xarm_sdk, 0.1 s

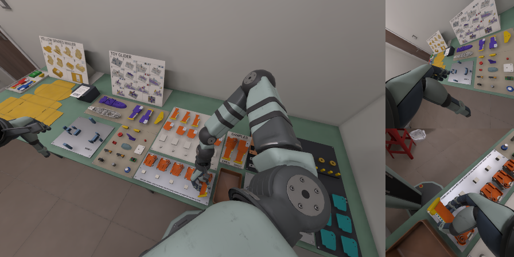R 224 -166 69, -67 -17 -72, 45 68 -58, 32, tips 13 17 104, 20 61 105, 5 61 105, -9 36 47. L 520 213 389, 0 0 -100, -100 0 0, 81, tips 13 10 103, 18 -89 104, 3 -89 105, -11 -90 102. Base. Head -31 54. Camera 116 -38 748, 50 -30 -81, -52 -85 0
right.set_servo_cartesian([224.4, -165.7, 68.5, -141.4, -22.5, 129.4])
right.set_gripper_position(337)
right.move_thumb(12.7, 16.8, 104.2)
right.move_index(19.7, 61.1, 105.4)
right.move_middle(5.2, 61.4, 105.1)
right.move_ring(-9.1, 36.0, 47.0)
left.set_servo_cartesian([520.0, 212.9, 388.8, 179.9, 0.0, -90.0])
left.set_gripper_position(850)
left.move_thumb(12.6, 10.3, 103.3)
left.move_index(17.8, -89.0, 104.3)
left.move_middle(3.4, -89.5, 105.3)
left.move_ring(-10.6, -90.1, 102.1)
base.move(0.0, 0.0, 0.0)
head.move(-31.4, 54.3)

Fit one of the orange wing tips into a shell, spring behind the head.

right.set_servo_cartesian([223.3, -167.0, 63.2, -140.6, -22.8, 128.6])
right.set_gripper_position(183)
right.move_thumb(14.5, 37.7, 98.5)
right.move_index(18.6, 50.5, 103.2)
right.move_middle(4.9, 50.5, 101.9)
right.move_ring(-9.1, 36.1, 46.9)
left.set_servo_cartesian([520.1, 213.1, 388.8, 179.9, 0.0, -90.0])
